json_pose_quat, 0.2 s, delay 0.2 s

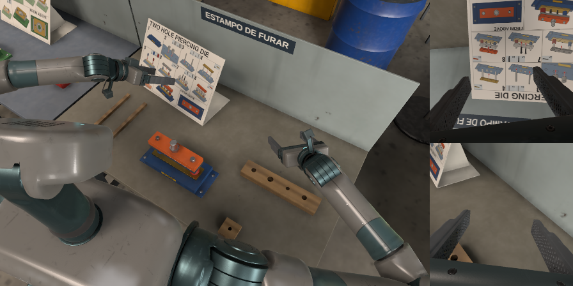R 606 -268 208, 71 42 -57, 51 -86 0, 100. L 682 221 263, 68 -40 -61, 38 91 -18, 101. Base. Camera -22 -252 1051, 52 20 -83, 34 -94 -1
{"right": {"position": [0.606, -0.268, 0.208], "rotation": [0.124, -0.855, -0.234, -0.447], "gripper": 0.100}, "left": {"position": [0.682, 0.221, 0.263], "rotation": [0.407, 0.136, 0.888, -0.166], "gripper": 0.101}, "base": [0.000, 0.000, 0.000]}

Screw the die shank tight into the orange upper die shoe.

{"done": true}
